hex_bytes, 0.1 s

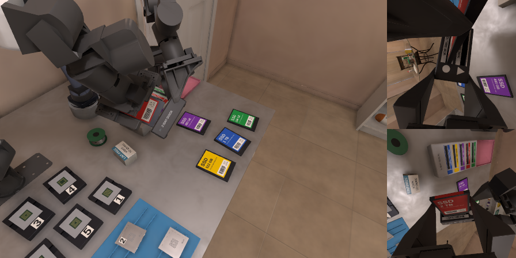R -133 344 385, 30 84 45, 35 -53 77, 69. L -28 364 419, 40 64 -66, -19 76 62, 59. Camera 530, 5 75 66, 100 -7 0

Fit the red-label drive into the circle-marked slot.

7E77FE80E80B7FD81C37B800800800800800800577
